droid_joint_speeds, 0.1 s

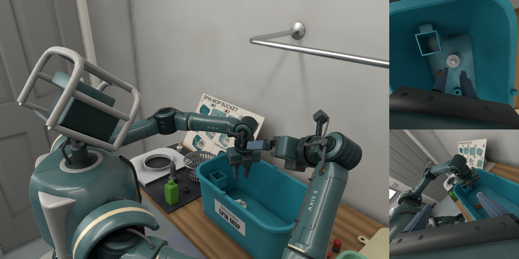R joints 82 52 -39 85 -49 91 -13, 461 -202 416, 3 89 -46, 89 -23 -39, 110. L joints 96 4 -87 61 -93 100 130, 546 15 175, 5 12 -99, 96 -28 1, 29. Torso joints 362. Base. Camera -22 -684 810, 43 79 -45, 87 -48 -2

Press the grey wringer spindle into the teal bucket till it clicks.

[0.00, 0.00, 0.00, -0.01, 0.00, 0.00, -0.01, 0.00, 0.34, 0.62, 0.24, 1.00, -0.06, -0.10, 0.07, 0.58, 0.000, 0.000, 0.000, 0.00]
